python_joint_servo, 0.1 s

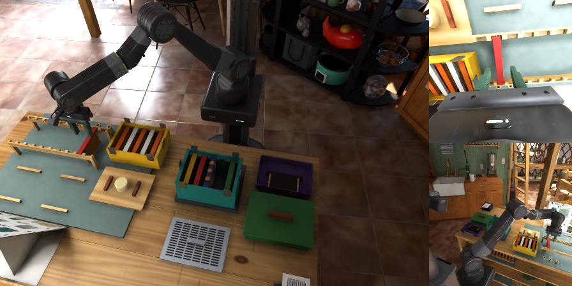R joints 42 53 49 0 78 -42, 509 -485 1016, 0 0 -100, 0 -100 0, 44. Torso joints 489. Base. Camera 1162 173 1893, -62 -15 -77, -22 98 -1
arm.servo_j([0.725, 0.930, 0.856, 0.001, 1.354, -0.727])
arm.gripper.move(0.044)
torso.move(0.489)
base.move(0.000, 0.000, 0.000)

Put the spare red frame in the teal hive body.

arm.servo_j([0.722, 0.935, 0.866, 0.001, 1.340, -0.725])
